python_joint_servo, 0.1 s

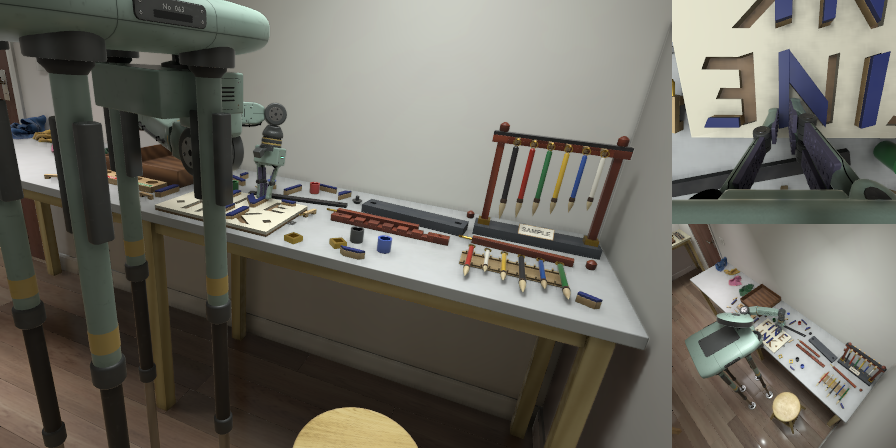R joints -82 96 85 128 73 97 123, 538 103 842, -19 -3 -98, -17 99 0, 12. Torso joints 617. Base. Camera -440 -729 1243, 81 47 -36, 52 -85 8
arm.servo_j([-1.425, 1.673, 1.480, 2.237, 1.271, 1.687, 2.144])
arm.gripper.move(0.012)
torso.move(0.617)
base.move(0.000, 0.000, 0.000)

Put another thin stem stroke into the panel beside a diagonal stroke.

arm.servo_j([-1.425, 1.669, 1.488, 2.238, 1.279, 1.683, 2.145])
arm.gripper.move(0.000)
